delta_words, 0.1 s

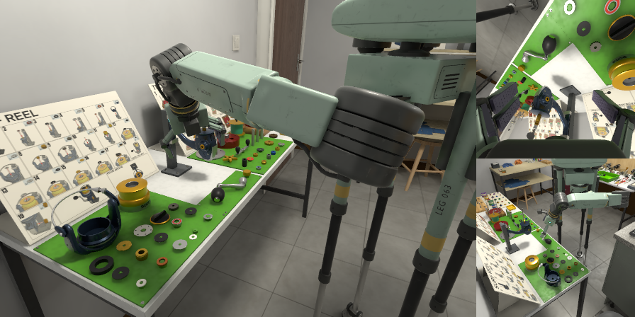R -107 267 670, 4 86 51, -93 22 -30, 120. Base. Camera 431, 0 41 91, 100 -1 0

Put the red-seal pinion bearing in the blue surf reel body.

R left 14 down 7 near 30 tipnear 12 cw 2 tipleft 2 B500500500
